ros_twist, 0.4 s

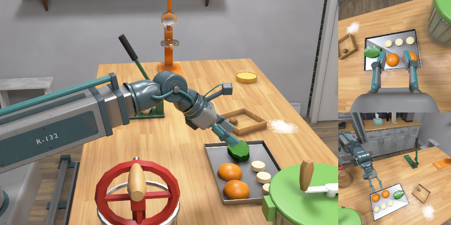R 668 192 164, 72 11 -69, -2 -98 -18, 44. Camera 439 -736 689, 6 90 -44, 100 -8 -1

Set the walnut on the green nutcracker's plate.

twist: {linear: {x: 0.037, y: 0.272, z: -0.002}, angular: {x: -0.30, y: -0.27, z: 0.35}}
gripper: {position: 0.044}
